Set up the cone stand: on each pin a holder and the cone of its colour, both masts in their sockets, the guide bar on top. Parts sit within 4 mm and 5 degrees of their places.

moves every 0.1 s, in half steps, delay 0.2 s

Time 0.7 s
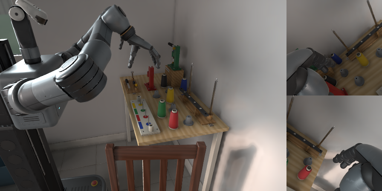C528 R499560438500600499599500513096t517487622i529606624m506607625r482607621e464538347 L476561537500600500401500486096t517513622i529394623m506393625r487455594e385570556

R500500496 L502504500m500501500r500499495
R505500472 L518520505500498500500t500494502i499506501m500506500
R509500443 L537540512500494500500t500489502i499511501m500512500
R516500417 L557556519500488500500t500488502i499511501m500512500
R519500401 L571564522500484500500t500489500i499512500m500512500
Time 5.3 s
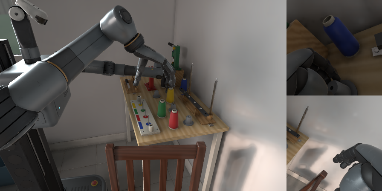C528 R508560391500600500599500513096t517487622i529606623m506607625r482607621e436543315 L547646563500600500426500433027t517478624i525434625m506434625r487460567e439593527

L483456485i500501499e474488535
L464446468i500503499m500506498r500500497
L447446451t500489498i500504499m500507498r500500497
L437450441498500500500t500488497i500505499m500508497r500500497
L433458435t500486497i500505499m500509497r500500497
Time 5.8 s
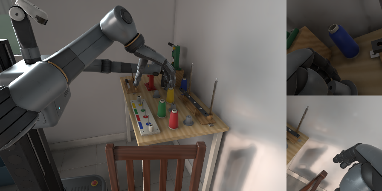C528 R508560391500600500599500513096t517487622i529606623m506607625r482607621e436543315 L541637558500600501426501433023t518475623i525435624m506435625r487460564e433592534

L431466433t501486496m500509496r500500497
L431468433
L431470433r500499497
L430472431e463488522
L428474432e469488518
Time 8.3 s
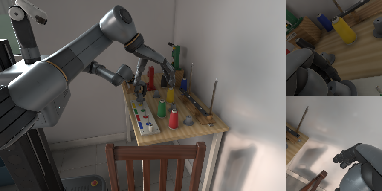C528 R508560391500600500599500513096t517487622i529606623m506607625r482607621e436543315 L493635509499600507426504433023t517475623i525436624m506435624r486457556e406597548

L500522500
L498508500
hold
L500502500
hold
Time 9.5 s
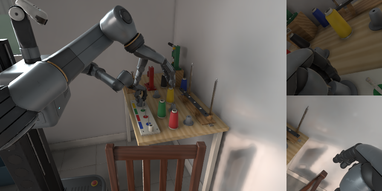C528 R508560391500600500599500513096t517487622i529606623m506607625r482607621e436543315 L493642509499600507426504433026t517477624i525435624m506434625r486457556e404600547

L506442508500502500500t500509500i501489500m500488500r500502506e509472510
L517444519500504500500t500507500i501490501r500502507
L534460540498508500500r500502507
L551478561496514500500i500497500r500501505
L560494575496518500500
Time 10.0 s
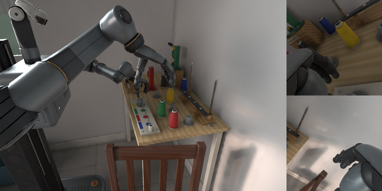C528 R508560391500600500599500513096t517487622i529606623m506607625r482607621e437543315 L496629512500600507425504435046t517485624i526423625m506422625r487459562e406595549

L562502579496522500500r500500502
L564508581496522498500
L564514579496522498500
L560528573496518498500
L553540565496514498500
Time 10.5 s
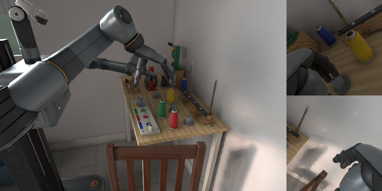C528 R508560391500600500599500513096t517487622i529606623m506607625r482607621e436543315 L510628530500600503415501447048t517486624i526421625m506421625r487460566e405590551

L534548544498510500500
L517544521e508510494
L506528508
hold
hold
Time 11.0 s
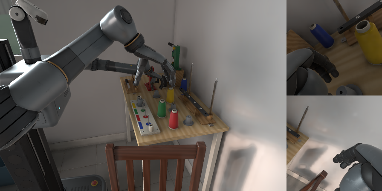C528 R508560391500600500599500513096t517487622i529606623m506607625r482607621e436543315 L522638545499600500409499458048t517486624i526421625m506421625r487460566e409592549

hold
L500518500t500495500i500505500m500506500
L500534500
L498538498t500495500
L498530500t500495500i500505500m500506500
L500516500t500496500i500505500m500506500
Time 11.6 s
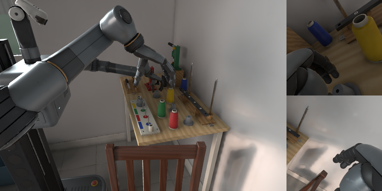C528 R508560391500600500599500513096t517487622i529606623m506607625r482607621e436543315 L522641545500600500409500458044t517484624i526423625m506423625r487460566e409594548

Lt500496500i500505500m500506500
Lt500495500i500505500m500506500
Lt500495500i500505500m500506500
Lt500495500i500505500m500506500
Lt500500499i500505500m500500499
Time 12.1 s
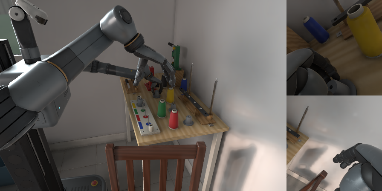C528 R508560391500600500599500513096t517487622i529606623m506607625r482607621e436543315 L522646545500600500409500458029t517477624i526431625m506432625r487460566e409595548

Lt500494499i500501500m500503499
Lt501488497i500503499m500506497r500500498
L498494498t501483496i500505498m500508497r500500497
L496474492t501487497i500505498m500507497
L491452480r500500497
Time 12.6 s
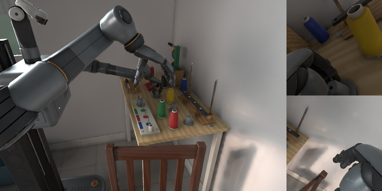C528 R508560391500600500599500513096t517487622i529606623m506607625r482607621e436543315 L522646545500600500409500458025t517476624i525435625m506435625r487460566e409595548

L480440457r500500497
L469440434
L462450420t501487497i500505499m500508498r500500497
L458460414t501485497i500506499e492488506
L457464410t502484496i499507498m500509497r500499497e498490504
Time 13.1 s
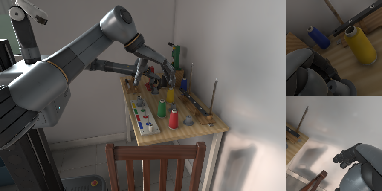C528 R508560391500600500599500513096t517487622i529606623m506607625r482607621e437543315 L518636538500600500409500458024t517475624i525435624m506435625r487460562e407592550

L457468410t502483496m500510496
L457472408r500499498
L457476408r500499499
L457482408
L460490414
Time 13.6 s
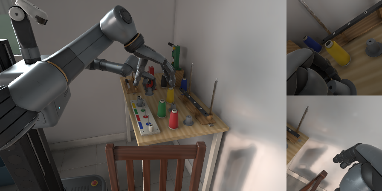C528 R508560391500600500599500513096t517487622i529606623m506607625r482607621e437543315 L506625512500600501410500457023t517475624i525435624m506435625r487459558e407591550

L469504434
L480514457
L489514479t501485497i500506499m500508497r500499499
Lt501488497i500505499m500507497
hold
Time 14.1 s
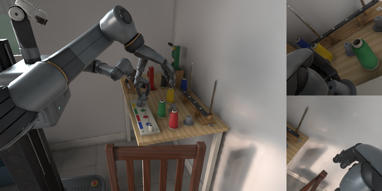C528 R508560391500600500599500513096t517487622i529606623m506607625r482607621e437543315 L498623493500600501409500457023t517475624i525435624m506435625r487458557e413596546

hold
L502504502
L502508502
L500516500
L500524500
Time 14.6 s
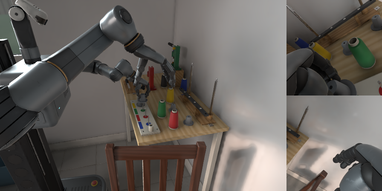C528 R508560391500600500599500513096t517487622i529606623m506607625r482607621e436543315 L497625491500600500409500458024t517475624i525435625m506435625r486457556e413596546

L500538500e490506503
L498552500
L498558500
L500558498
L500542498
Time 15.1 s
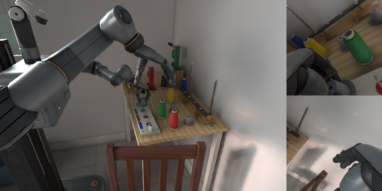C528 R508560391500600500599500513096t517487622i529606623m506607625r482607621e436543315 L497634491500600501409500458024t517475624i525435625m506435625r486457556e411599546

L500522500
L500508500
hold
hold
Lt501491498i500504499m500505498
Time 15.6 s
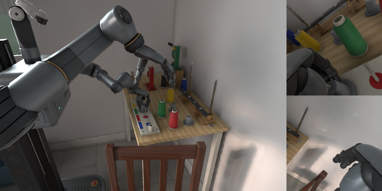C528 R508560391500600500599500513096t517487622i529606623m506607625r482607621e436543315 L497643491500600501409500458024t517475624i525435625m506435625r486457556e409602544

L500498500t500497500i500501500m500502500
L500494500t500501500i500499500m500499500
L500486500t500501500i500498500m500499500
L500464500t500501500i500498500m500498500
L502442502t500502500i500497500m500498500
L516438503500504500500t500505500i501494500m500493500r500501502e518472505
L536446502500510500500t500510500i501489500m500488500r500501505
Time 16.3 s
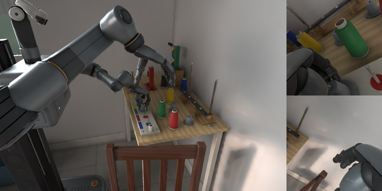C528 R508560391500600500599500513096t517487622i529606623m506607625r482607621e436543315 L497639491500600500409500458028t517477624i525433625m506433625r486457556e410601545

L566462505500520500500t500507500i501490500r500501505
L590482507500530500500m500494499r500501505
L596494507500536500500r500501505
L596500507500538498500r500501505
L592506507500538498500
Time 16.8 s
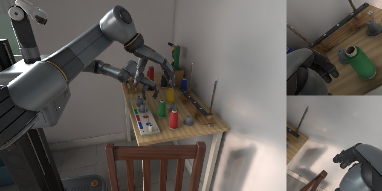C528 R508560391500600500599500513096t517487622i529606623m506607625r482607621e436543315 L510627492499600500404500471047t516485624i526422625m506421625r487458561e418596544

L590514507500538498500
L595526509500536498500
L595538509500532498500
L568546505500522498500
L536548502500510498500
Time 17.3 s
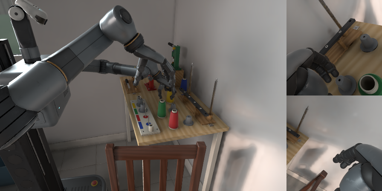C528 R508560391500600500599500513096t517487622i529606623m506607625r482607621e436543315 L533629494499600500400499503048t516486624i526421625m506421624r487459566e431594536

L512532501
hold
L500502502500500498500
hold
L500500500
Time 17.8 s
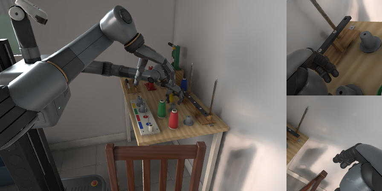C528 R508560391500600500599500513096t517487622i529606623m506607625r482607621e436543315 L546638495500600500401500516048t516486624i526421625m506421624r487459566e437595529

L500502500t500497500i500503500m500502500
L500516500t500494500i500505500m500505500
L500532500
L500536500t500495500i500505500m500505500e498508498
L500530500t500495500i500505500m500505500
